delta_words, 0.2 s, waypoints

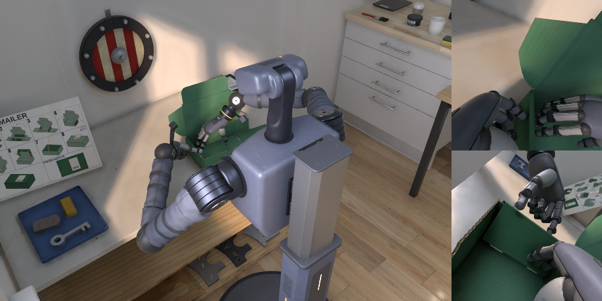R -90 1107 1378, -10 99 -5, -91 -11 -41, 96, tips 15 -12 123, 21 105 124, 4 107 126, -12 107 122, -28 104 102. L -166 1060 1303, 74 51 44, 63 -31 -71, 51, tips 15 -2 125, 15 -92 126, 6 -44 74, -10 -40 66, -22 -39 60. Base. Camera 1143, -2 64 77, 100 3 0

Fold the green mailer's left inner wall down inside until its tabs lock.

R left 10 down 13 near 7 tipleft 1 close 1t500500500i500501500m501499500r500499500l500500500 L left 1 down 1 away 3 tipaway 0 close 35t501472498i502529498m500500497r500500497l501500497
